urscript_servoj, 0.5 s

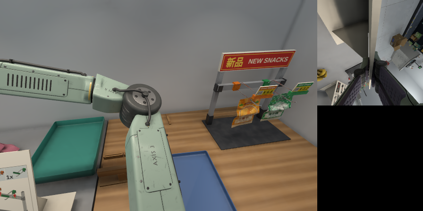R joints -13 107 -71 93 132 -66 13, 315 551 1084, -56 46 -68, -82 -27 50, 3. Torso joints 600. Base. Head 9 33. Camera 244 13 1350, 83 12 -55, 15 -99 0
servoj([-0.2270, 1.8725, -1.2419, 1.6266, 2.2997, -1.1461, 0.2268])
rq_move(250)
set_torso([0.600])
set_base([0.000, 0.000, 0.0000])
set_head([0.1495, 0.5807])

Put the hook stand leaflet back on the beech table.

servoj([-0.1553, 1.8576, -1.1242, 1.4125, 2.3673, -1.3331, 0.0427])
rq_move(255)
set_head([0.1523, 0.5802])
